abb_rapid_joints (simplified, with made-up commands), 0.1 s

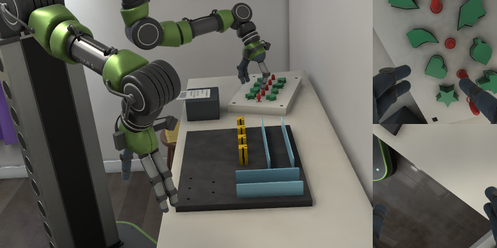R joints -8 58 17 6 -115 9, 664 -125 175, 0 0 -100, 100 0 0, 126, tips 0 -75 146, 12 74 147, -12 74 147. L joints 74 3 91 34 -83 105, 248 609 72, -8 1 -100, 100 0 -8, 64, tips 0 41 145, 12 -40 147, -12 -40 147. Torso joints 745. Base. Camera 1334 -499 656, -73 53 -42, 63 77 -11
T_ROB_R: MoveAbsJ [-8.4,58.3,17.1,5.9,-115.1,9.0], v10, fine, tool0;
T_ROB_R: g_MoveTo 126.1;
T_ROB_R: Set_thumb [0.0,-74.8,145.6];
T_ROB_R: Set_index [11.5,73.6,146.7];
T_ROB_R: Set_middle [-11.5,73.6,146.7];
T_ROB_L: MoveAbsJ [73.7,3.1,90.8,34.0,-83.5,105.5], v10, fine, tool0;
T_ROB_L: g_MoveTo 64.0;
T_ROB_L: Set_thumb [0.0,41.2,145.1];
T_ROB_L: Set_index [11.5,-39.9,146.6];
T_ROB_L: Set_middle [-11.5,-39.9,146.9];
Set_torso [744.7];
Set_base [0.0,0.0,0.0];

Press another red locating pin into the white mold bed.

T_ROB_R: MoveAbsJ [-8.5,59.8,14.0,5.9,-113.5,8.9], v150, fine, tool0;
T_ROB_L: MoveAbsJ [73.6,3.3,87.7,33.4,-81.5,104.3], v150, fine, tool0;
T_ROB_L: g_MoveTo 64.9;
T_ROB_L: Set_thumb [0.0,41.4,145.8];
T_ROB_L: Set_index [11.5,-40.2,146.7];
T_ROB_L: Set_middle [-11.5,-40.3,146.9];
Set_base [0.0,0.2,0.0];
